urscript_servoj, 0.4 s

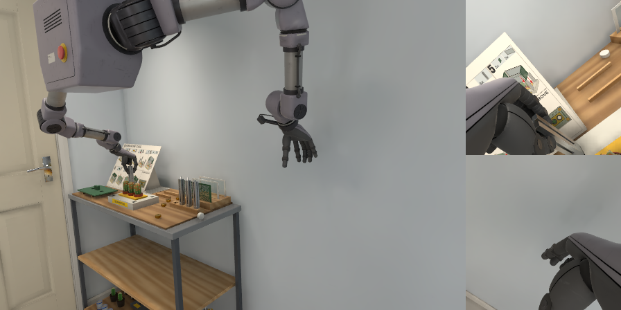R joints -65 130 103 -25 -22 153, 487 -385 279, 0 0 -100, 100 0 0, 96, tips 15 -12 123, 26 105 124, 5 106 125, -16 106 122, -40 102 103. L joints -8 48 80 58 -35 -15, 430 591 155, 6 3 -100, -100 3 -6, 14, tips 15 -33 124, 22 -62 125, 5 -61 125, -12 -43 56, -28 -40 51. Torso joints 699. Base. Camera -399 -882 453, 75 65 -14, 65 -76 -4
servoj([-1.1343, 2.2664, 1.7951, -0.4300, -0.3921, 2.6780]) # right
rq_move(0) # right
set_thumb([0.015, -0.012, 0.123]) # right
set_index([0.026, 0.105, 0.124]) # right
set_middle([0.005, 0.106, 0.125]) # right
set_ring([-0.016, 0.106, 0.122]) # right
set_little([-0.040, 0.102, 0.103]) # right
servoj([-0.1474, 0.8402, 1.3987, 1.0044, -0.6118, -0.2546]) # left
rq_move(218) # left
set_thumb([0.015, -0.033, 0.124]) # left
set_index([0.022, -0.062, 0.125]) # left
set_middle([0.005, -0.061, 0.125]) # left
set_ring([-0.012, -0.043, 0.056]) # left
set_little([-0.028, -0.040, 0.051]) # left
set_torso([0.699])
set_base([0.000, 0.000, 0.0000])

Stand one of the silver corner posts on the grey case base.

servoj([-1.1309, 2.2632, 1.7974, -0.4253, -0.3910, 2.6701]) # right
servoj([-0.1583, 0.8469, 1.4081, 1.0044, -0.6138, -0.2399]) # left
rq_move(255) # left
set_thumb([0.019, -0.055, 0.116]) # left
set_index([0.021, -0.049, 0.121]) # left
set_middle([0.005, -0.051, 0.121]) # left
set_ring([-0.012, -0.042, 0.056]) # left
set_little([-0.027, -0.040, 0.051]) # left
